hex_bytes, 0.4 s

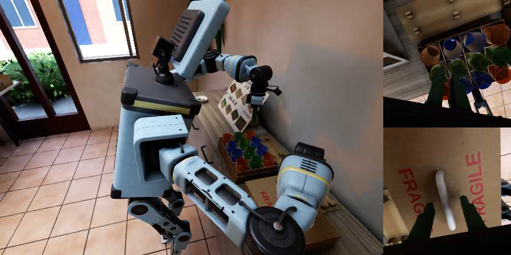R 328 592 404, 0 100 0, -98 0 -21, 45. L 287 466 765, 1 100 -4, -34 -4 -94, 12. Base. Camera 689, -2 56 83, 100 3 0

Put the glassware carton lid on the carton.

80A8008D6800800800FFF7146F87F477382B479E2E800800800
